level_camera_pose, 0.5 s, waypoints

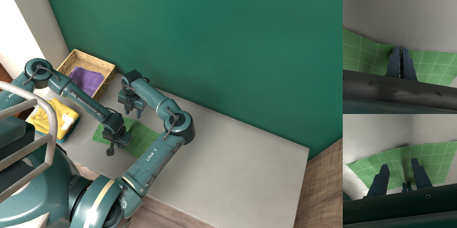R -114 1052 578, -4 99 -13, 93 -1 -37, 41. L -165 1117 458, 1 100 0, -92 0 38, 4. Base. Camera 1911, 4 88 48, 100 -5 0
R472763394496599487593499463041 L459779365501600500408500538004 B500500500

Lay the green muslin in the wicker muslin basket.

R472763395 L459757365510596526408500538006
